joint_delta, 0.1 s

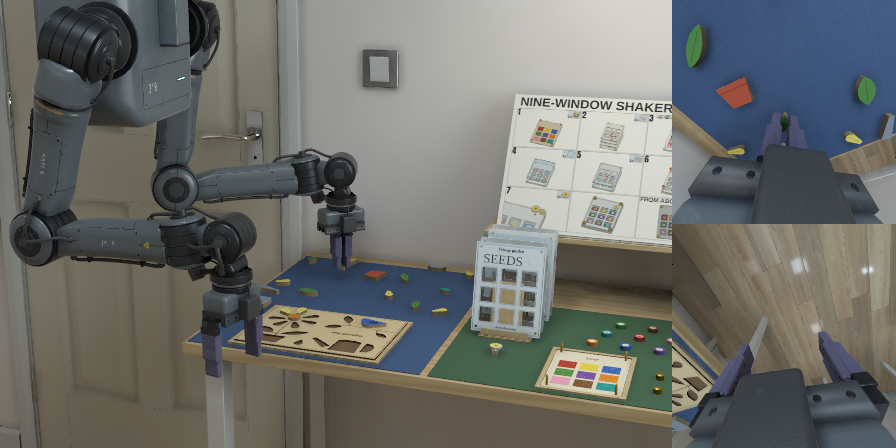R joints -22 -4 8 122 -3 -100 13, 300 -280 65, 0 0 -100, -34 -94 0, 94. L joints -11 -8 26 111 -20 -98 -58, 334 351 43, 0 0 -100, -78 -63 0, 12. Torso joints 547. Base. Camera 835 -1777 720, -23 94 -26, 97 23 0

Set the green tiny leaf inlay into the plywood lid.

L501514436503512488562488
